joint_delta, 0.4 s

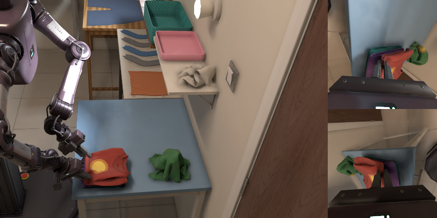R joints 28 81 -105 115 30 -21 -5, 329 -308 62, 64 17 -75, -77 15 -62, 8. L joints 53 -15 -118 77 -41 -71 78, 328 -190 62, 64 -18 -75, 77 14 62, 7. Torso joints 830. Base. Camera 410 -1249 1203, 17 76 -63, 99 -14 9

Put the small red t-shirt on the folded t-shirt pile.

R496498497498506501498499 L495500496496513497490498 B500500500
